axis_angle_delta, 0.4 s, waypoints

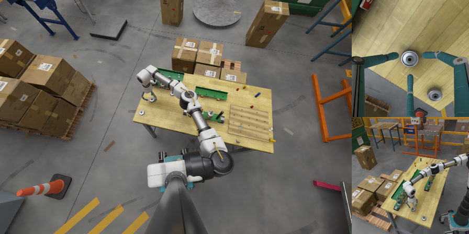R 636 136 45, 0 0 -100, -97 22 0, 61, tips 0 -37 199, 32 18 199, -32 18 199. Base. Camera 45 -10 1048, 36 -5 -93, -13 -99 0

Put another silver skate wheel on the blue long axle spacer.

position: 0.2 0.1 -2.6; gripper: 6.2; thumb: 0.0 0.0 0.0; index: -0.1 0.0 0.0; middle: 0.0 0.0 0.0
base: 0.0 0.0 0.0
